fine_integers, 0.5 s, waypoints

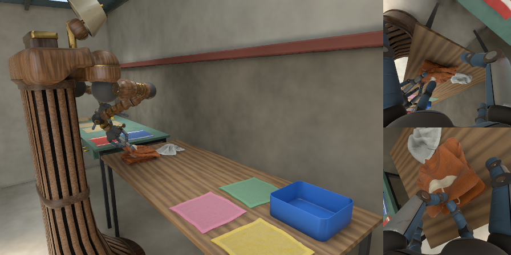R 396 295 133, 63 -3 -78, -78 3 -63, 0, tips 0 -11 177, 116 0 177, 0 7 174, -116 0 177. L 432 618 239, 16 -34 -93, 36 89 -26, 90, tips 0 55 179, 146 0 157, 0 -55 179, -146 0 158. Base. Camera -379 -1419 649, 62 75 -22, 77 -64 -4
39628,29499,13343,-17932,18718,-6652,0,0,-1140,17720,11592,-9,17713,-36,728,17429,-11574,3,17656,43238,61849,23908,5000,28414,-4531,9002,0,5477,17885,14643,0,15721,1,-5485,17867,-14600,0,15754,0,0,0

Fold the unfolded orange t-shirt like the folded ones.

38312,29629,9460,-17592,18414,-7058,0,0,545,16615,11588,-9,17732,-30,-1253,16037,-11581,3,17649,43270,61832,23934,5000,28411,-4540,9005,0,5487,17882,14648,0,15742,1,-5497,17861,-14612,0,15726,0,-1,0
